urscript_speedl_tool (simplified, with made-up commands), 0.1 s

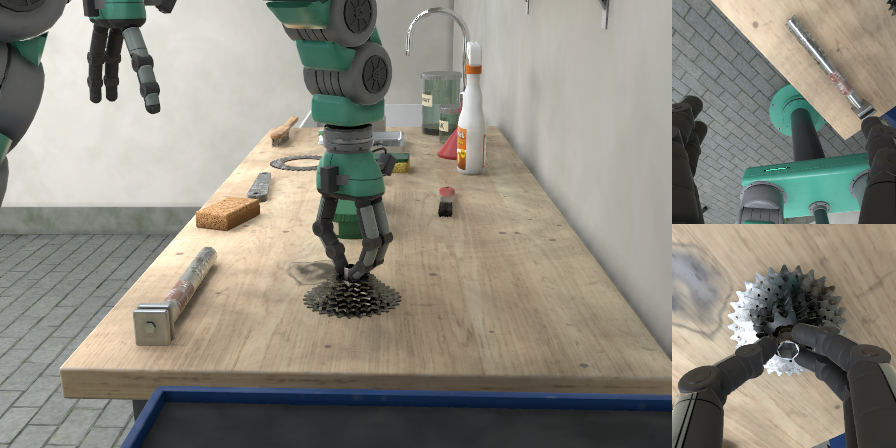R 11 332 925, 0 100 0, 76 0 -65, 13, tips 0 -15 145, 12 15 146, -12 16 147. L -275 126 1010, 0 100 0, 63 0 -78, 126, tips 0 75 145, 12 -74 147, -12 -74 147. Camera 379, -1 29 96, 100 2 0

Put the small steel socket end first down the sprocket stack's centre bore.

right: speedl(in_tool([0.000, 0.000, 0.000, 0.00, 0.00, 0.00]), a=5)
right: rq_move(227)
right: set_thumb([0.000, 0.000, 0.000])
right: set_index([0.000, 0.021, 0.000])
right: set_middle([0.000, 0.021, 0.000])
left: speedl(in_tool([0.000, 0.000, 0.000, 0.00, 0.00, 0.00]), a=5)
left: rq_move(0)
left: set_thumb([0.000, 0.000, 0.000])
left: set_index([0.000, 0.000, 0.000])
left: set_middle([0.000, 0.000, 0.000])
